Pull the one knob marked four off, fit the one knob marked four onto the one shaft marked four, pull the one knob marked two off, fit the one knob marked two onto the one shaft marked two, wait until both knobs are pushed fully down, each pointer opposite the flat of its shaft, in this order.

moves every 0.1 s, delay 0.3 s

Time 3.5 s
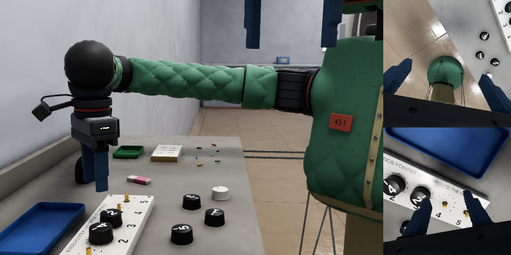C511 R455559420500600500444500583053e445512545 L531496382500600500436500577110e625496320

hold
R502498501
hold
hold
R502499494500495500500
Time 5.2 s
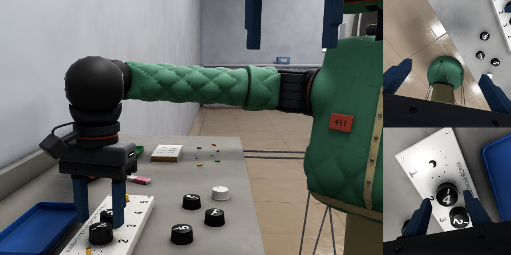C511 R463566394500600500404500529053e446514520 L531496382500600500436500577110e625496320

R501504501500500500460
R501501501500500500460
R501499501500500500460
R500499501500500500460
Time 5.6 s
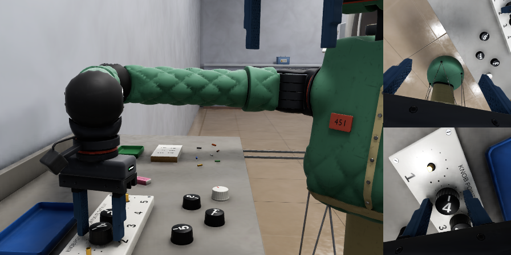C511 R463571394500600500404500529053e446517520 L531497382500600500436500577110e625496320

R501499501500500500490
R501499501500500500490
R501499501500500500490
hold
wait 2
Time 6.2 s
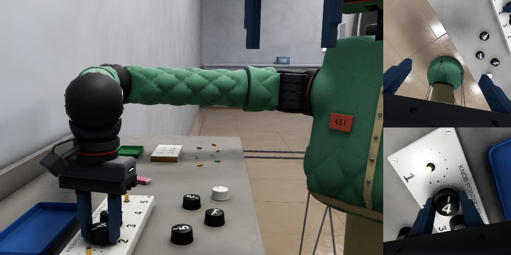C511 R463571394500600500404500529039e446517520 L531497382500600500436500577110e625496320

hold
R501496501
R501494501
R501489501
R501485501
R501480501
R501480502500501501500
R501487507500504500500
R501493514500509500500
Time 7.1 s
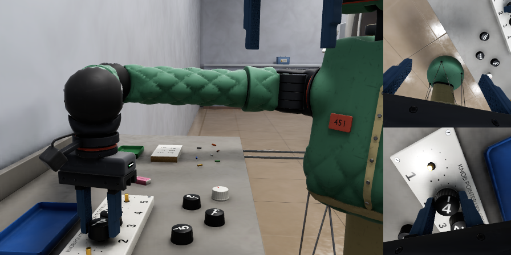C511 R463568394500600500404500529039e446516520 L531497382500600500436500577110e625496320

R502495530500518500500
R504496544500526500500
R504498552500531500500
R504500549500530499500e498501542
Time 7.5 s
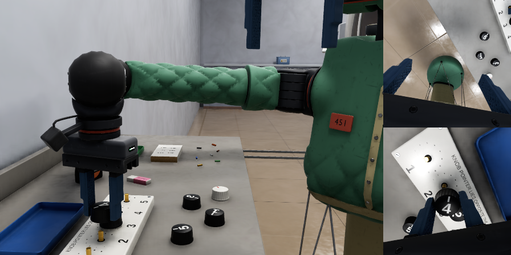C511 R463563398500600500408500538039e446514522 L531497382500600500436500577110e625496320

R504503537500523499500
R503505521501514499500
R501506509501507500500
R501505503 L501499499
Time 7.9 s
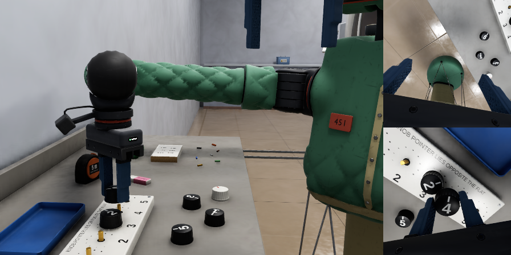C511 R465563420500600499434501575039e445513544 L531496382500600500436500577110e625496320

R501503501
R501501501
hold
hold
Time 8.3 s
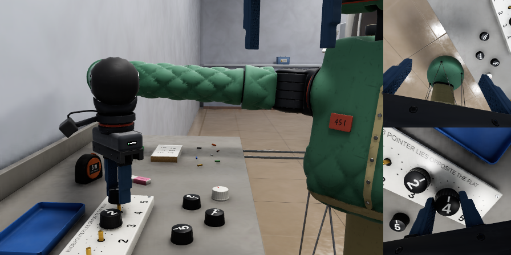C511 R465566422500600500438500579039e445514546 L531497382500600500436500577110e625496320

L501499501
hold
hold
hold
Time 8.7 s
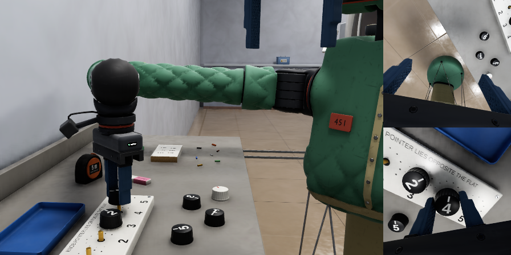C511 R465566422500600500438500579039e445515547 L531496382500600500436500577110e625496320

R501500501
R501502501
R501504501
R501504500
R501504500
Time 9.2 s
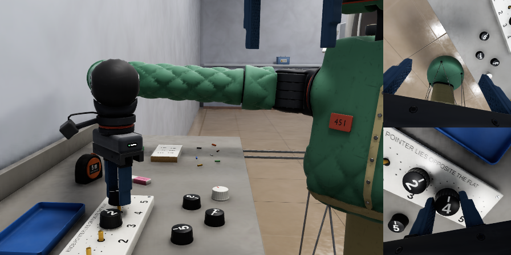C511 R465567422500600500438500579039e445515547 L531496382500600500436500577110e625496320

R501505500
hold
hold
hold
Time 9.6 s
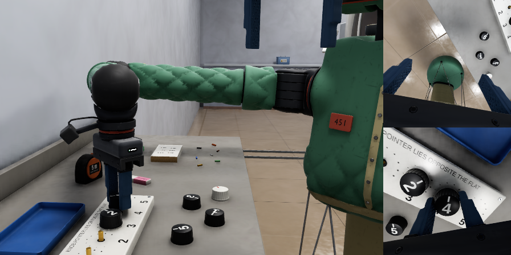C511 R465569422500600500438500579039e445516547 L531496382500600500436500577110e625496320

R501500501
hold
R501502500
R501505500
R501507500
R501510501 L501499500
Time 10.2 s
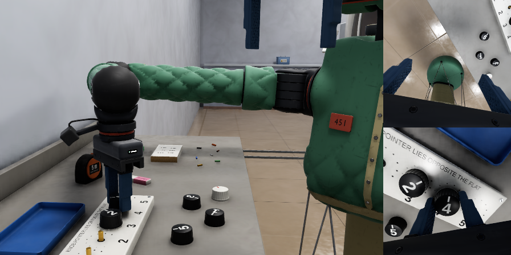C511 R465569422500600500438500579039e445516547 L531497382500600500436500577110e625496320

R501511501
R501511501
R501510501
hold
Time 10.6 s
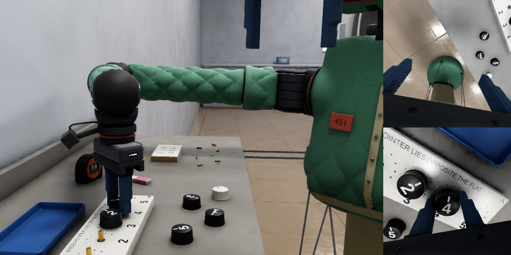C511 R465571422500600500438500579039e445517547 L531496382500600500436500577110e625497320

R501507501
R501504501
R501500501
R501497501
R501496500
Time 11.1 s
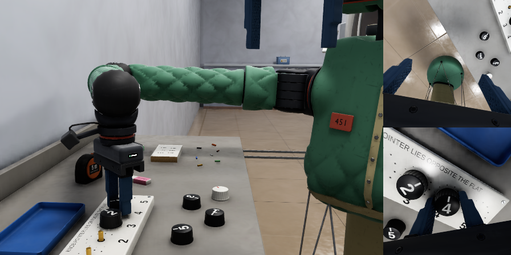C511 R465571422500600500438500579039e445517547 L531497382500600500436500577110e625497320

hold
hold
hold
R501497501500500500514
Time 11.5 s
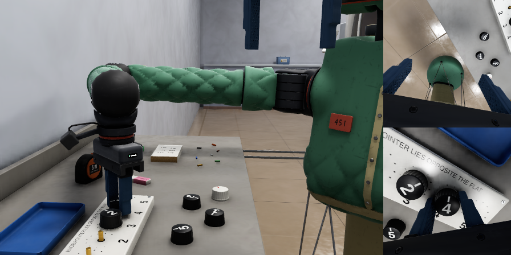C511 R465571422500600500438500579039e445517546 L531497382500600500436500577110e625496320

R501498501
hold
R501498500
hold
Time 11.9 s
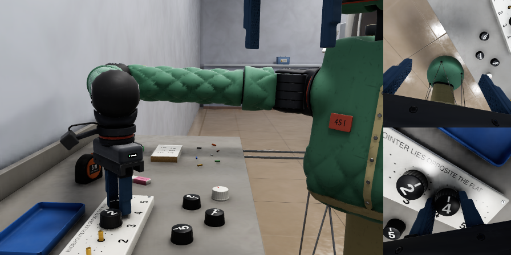C511 R465571422500600500438500579053e445517547 L531496382500600500436500577110e625496320

R501497500 L501499500
R501494501
R501489501
R501485500
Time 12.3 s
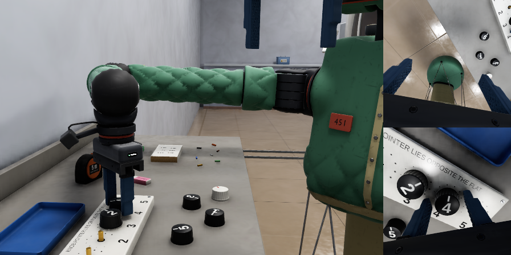C511 R465571422500600500438500579053e445517546 L531496382500600500436500577110e625496320

R501482500
R501484499500503500500e500494495
R501488498500507500500e500495494
R501492495500515500500e500497490
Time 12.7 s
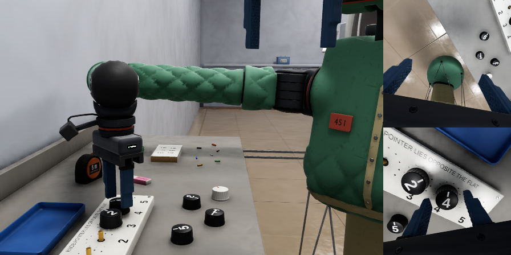C511 R465566422500600500438500579053e445516547 L531496382500600500436500577110e625496320

R501494493500523500500
R501495491500529500500
R501497490500532501500
R501498489500533501500
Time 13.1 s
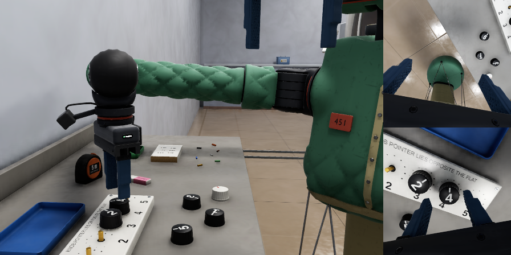C511 R465562420500600500452500588053e445513545 L531496382500600500436500577110e625496320

R501498490500534500500e500499486
R501499490500534500500e501497484
R500499490500533500500
R500499490500533500500
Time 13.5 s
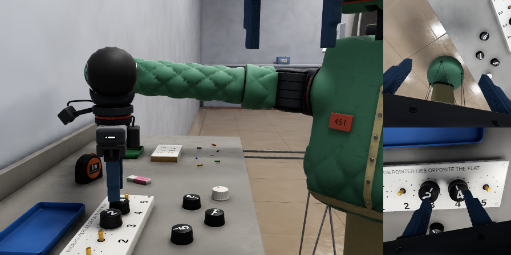C511 R465561416500600500504500600053e445511540 L531496382500600500436500577110e625496320

R500498490499533501500
R501500491499530501500
R501501492500527500500
R501502494500519500500
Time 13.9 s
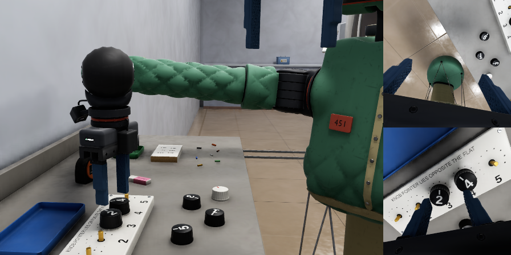C511 R465561412500600501545499589053e445510537 L531496382500600500436500577110e625497320

R501503497500511500500e500502493
hold
R500500501500501500500
hold
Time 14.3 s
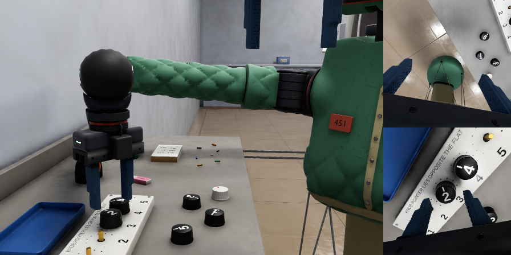C511 R465563408500600500574500568053e445510533 L531496382500600500436500577110e625497320

R501499500
R501498500
hold
R500500501
R500505500
